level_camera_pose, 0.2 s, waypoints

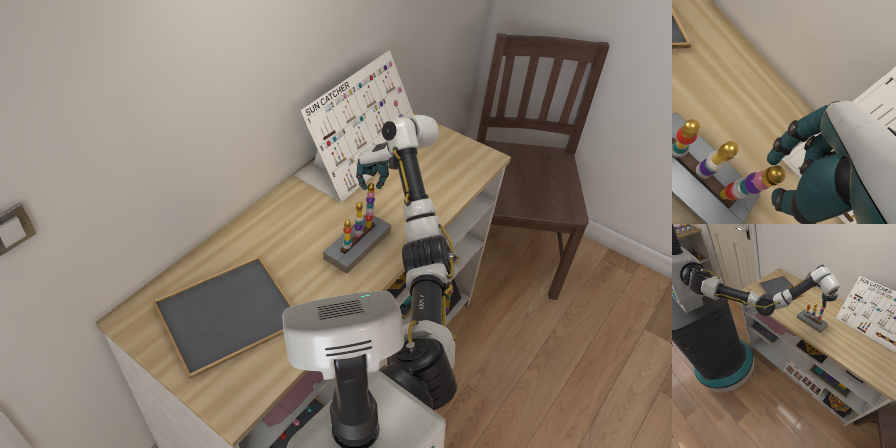R 95 1069 1177, 0 100 0, -90 0 43, 8, tips 6 30 124, 25 61 126, 7 45 68, -10 41 61, -21 40 55. Base. Camera 2063, 0 72 70, 100 0 0
R524767544500600500410500543008t500500500i500500500m500500500r500500500l500500500 B500500500

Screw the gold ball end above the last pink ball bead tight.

R524767544500600500410500543000t499508500i501493499m500500501r500500502
